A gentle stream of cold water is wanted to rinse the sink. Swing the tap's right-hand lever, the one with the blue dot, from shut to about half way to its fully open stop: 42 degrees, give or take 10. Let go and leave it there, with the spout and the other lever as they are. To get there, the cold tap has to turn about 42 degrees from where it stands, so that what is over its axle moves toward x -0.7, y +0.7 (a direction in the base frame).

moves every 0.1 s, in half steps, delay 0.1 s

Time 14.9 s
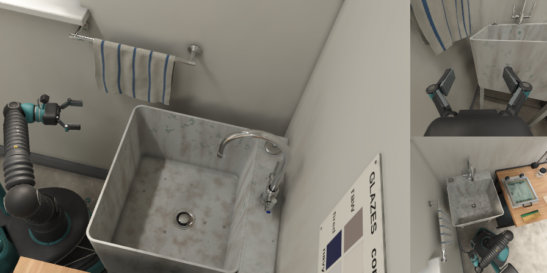C555 R415827494599507509508501400096e387814398

hold
R500494500
R500482500e500482500
R500466500e500464500
R500454500e500456500
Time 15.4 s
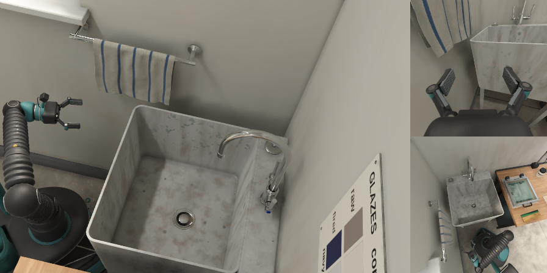C555 R415824494599507508508501400096e387812398

R500450500e499458498
R500452500e499460498
R500458500e500460500
R500460500e500460500
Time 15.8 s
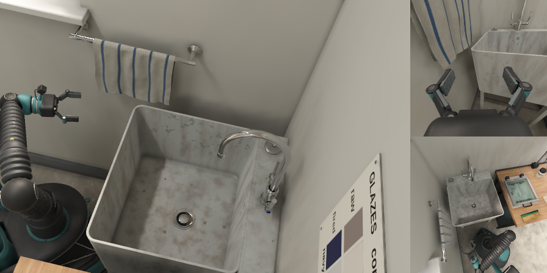C555 R415812494599507509508501400096e387801398

R500460500e500460500
R500468500e500460500
R500484500e500470500
hold
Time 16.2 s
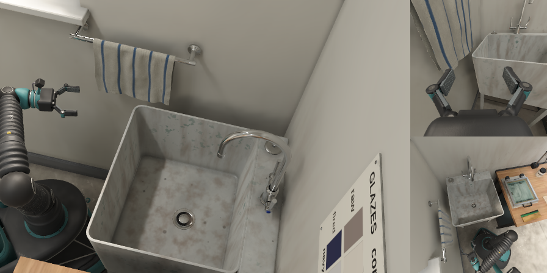C555 R415806494599507509508501400096e387793398

hold
hold
hold
R516498498500506500460
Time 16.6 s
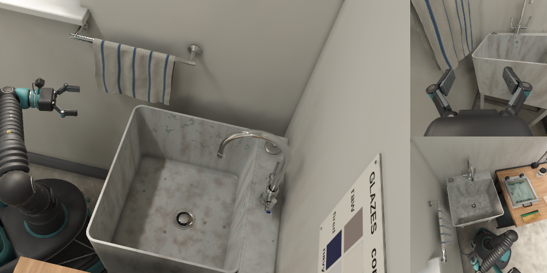C555 R415806494599507509508501400096e387793398

R537496497500510500460
R568494494500518500460
R592492490501522502500
R603492484501522502460
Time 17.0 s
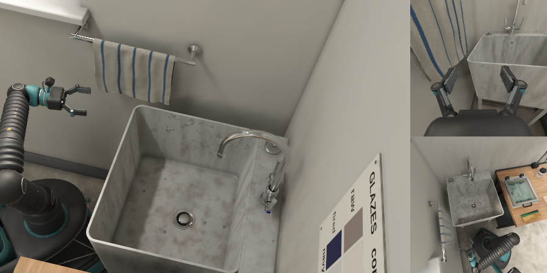C555 R426805493600507498498501400080e381792398

R606492476503522501471
R604490471503518501500
R604490464503516501500
R602490459503514501500
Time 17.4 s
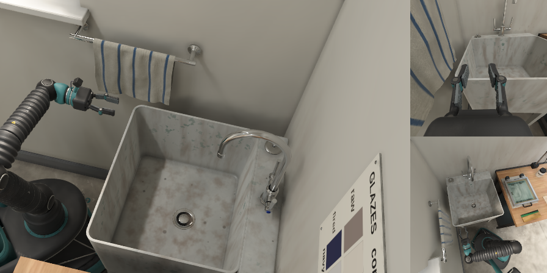C555 R449803488598509483483502401042e367790404

R599492457501510502500
R597490450503508501500
R595490446503506501500
R593490440502506499500
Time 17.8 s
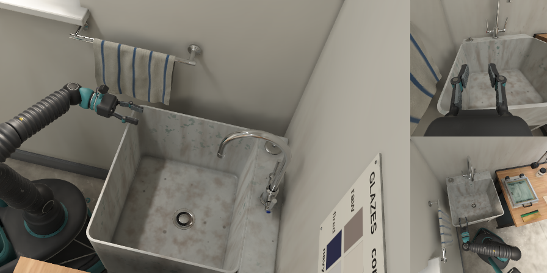C555 R473801476596511475474504403042e357788415

R590490437502504499500
R587490436503502501500
R584490431503500501500
R583492429
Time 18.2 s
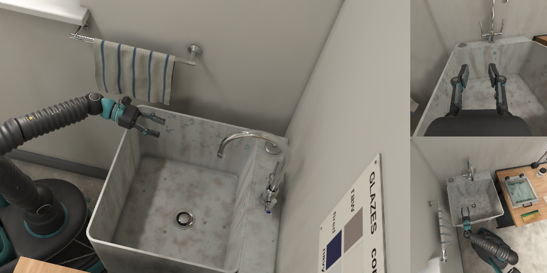C555 R490799464596512473472505404042e356787423

R581490426502498499500
R579490424504496501500
R576490421504496501500
R574492418502494499500
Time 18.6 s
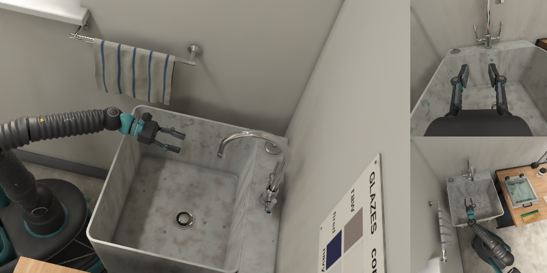C555 R507797448596513475474507404042e359786431

R572492416502492499500
R569490415504492499500
R568490413504492499500
R566490412504490499500
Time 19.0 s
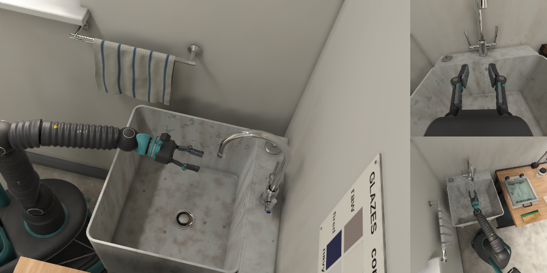C555 R523796430597513481479509403042e368785437

R566490412506488498500
R566488412505488496500
R564486413503488497500
R563484415502486495500
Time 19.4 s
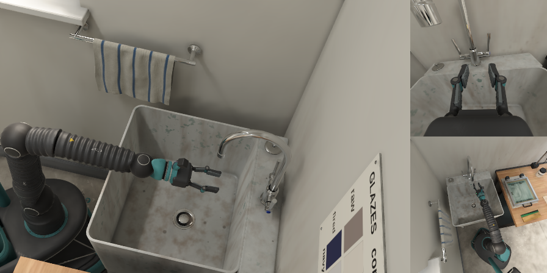C555 R537794411599512490488513402042e383785436

R563488422504486494500
R554490438504488494500
R542492457501490496500
R523494477501494497500
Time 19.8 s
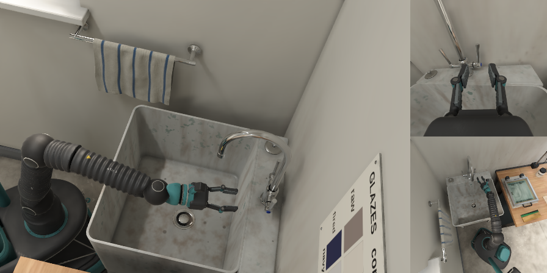C555 R549792396600510500498515401042e399788429

R511498490
hold
hold
hold
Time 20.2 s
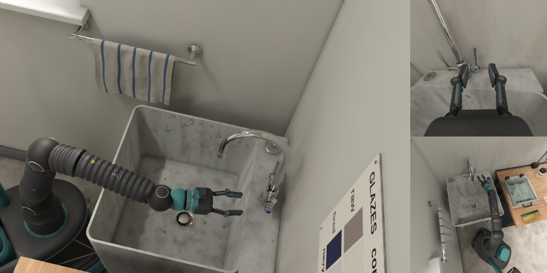C555 R551792393600509502500516401042e403789426

R521502505
R546506509
R568510511
R579506512
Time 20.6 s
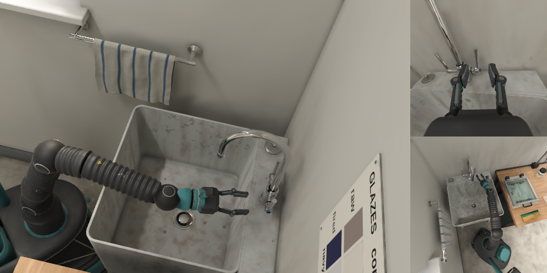C555 R558793395600509502500516401042e407791426

R587508511
R586508507
R575506507
R559504504499500498460
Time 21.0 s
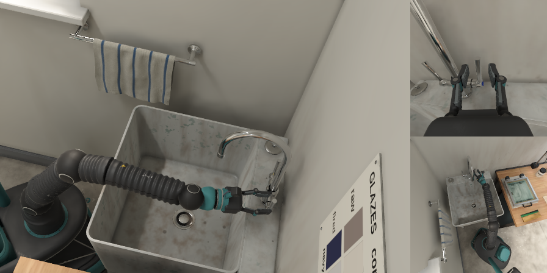C555 R576795397600510502500516401042e424798423

R535500502499500498460
R517500500499500498460
R504496501
R503502501500498500465
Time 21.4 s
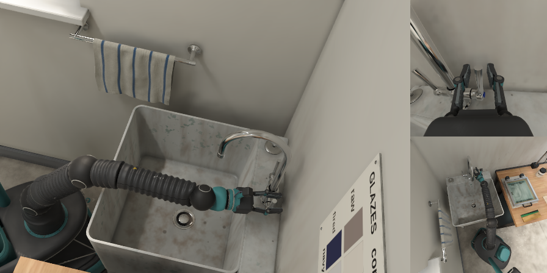C555 R583795397600508501500515401028e433804421

hold
hold
R500500500
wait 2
R492500503501500497500
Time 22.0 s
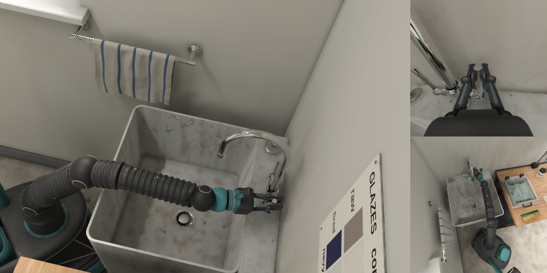C555 R583795397600509502501514401012e433804421

R487500505498500494500
R477500508497500492500
R471504508495500493500
R467506510495500491500
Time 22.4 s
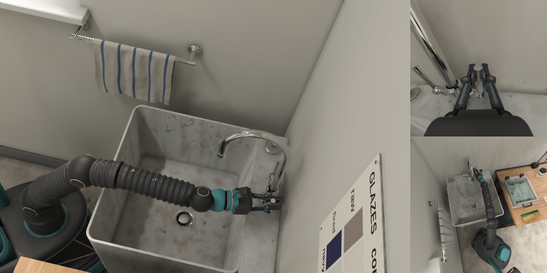C555 R582795397600504502501511401012e431802422

R469510509495500491500
R469512509495498493500
R471516508495498493500
R474518510495500491500
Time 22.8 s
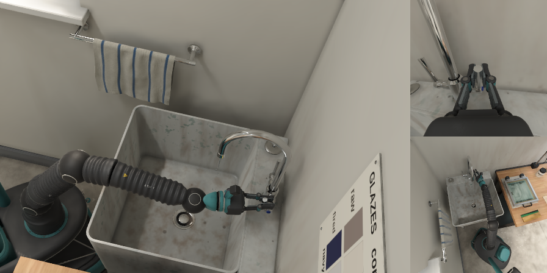C555 R576796398600497502502505400012e425799423

R477518508495500493500
R483516506497500497500
R489512504
R493508505
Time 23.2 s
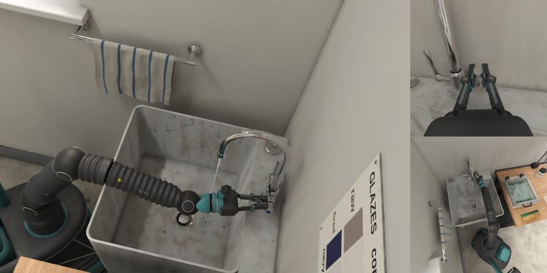C555 R573798399600491501501500400012e422797424

hold
hold
R495508504501498502530
hold
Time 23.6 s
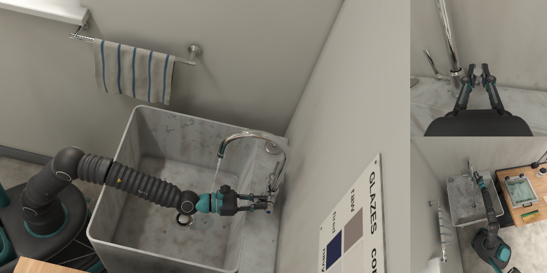C555 R572798399600490501501499400012e422797424

hold
hold
hold
hold
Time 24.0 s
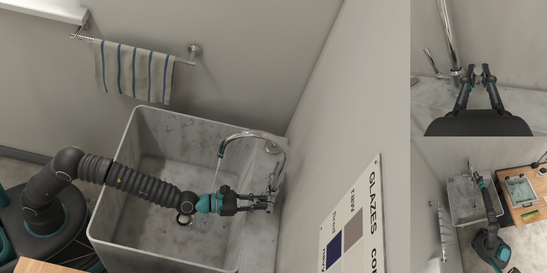C555 R572799399600491502502499400019e421797424

hold
R500498500
R498498501
R485500499
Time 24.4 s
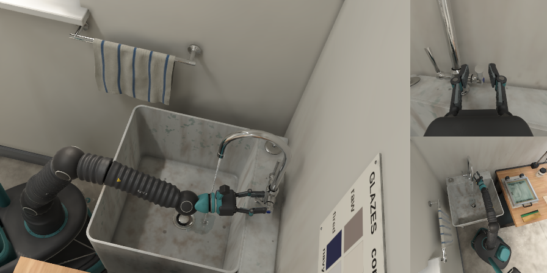C555 R572799399600491502502500400042e421796424

R466502500500500500528
R447500496501500502500
R435498490502498506500
R429494486503498508500
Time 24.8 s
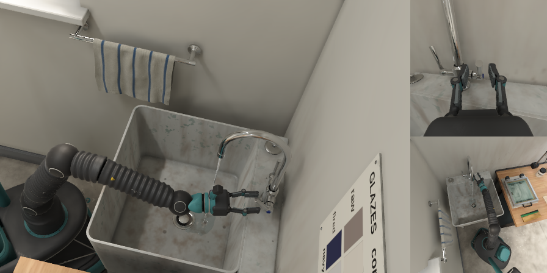C555 R565799399600492502502500400042e415794425

R430490483503498508500
R435488479502496510500
R441484479502496512500
R460488485503498509500
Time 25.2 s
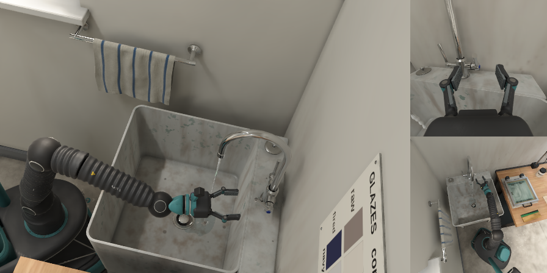C555 R550797395600497504504502400070e402789427

R479494490502498506500
R494498496
hold
hold
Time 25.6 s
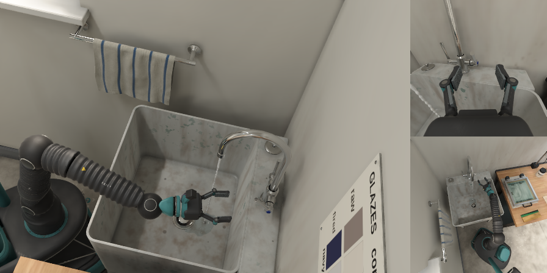C555 R544796393600502505505503400070e398788427

hold
hold
hold
hold
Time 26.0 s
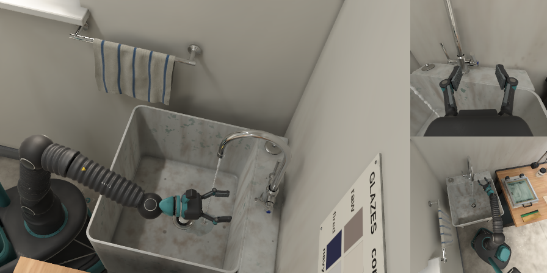C555 R544796393600502505505503400070e398788427

hold
hold
hold
hold
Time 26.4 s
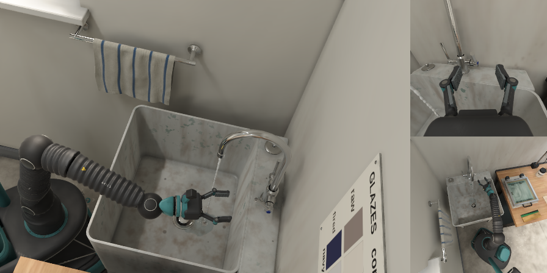C555 R544796393600502505505503400070e398788427

hold
hold
hold
hold
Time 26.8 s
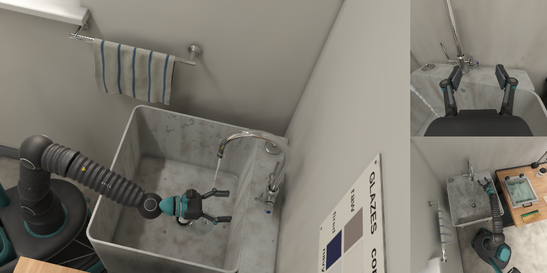C555 R544796393600502505505503400070e398788427

hold
hold
hold
hold
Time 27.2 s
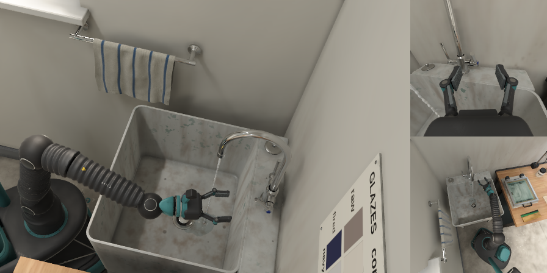C555 R544796393600502505505503400070e398788427

done
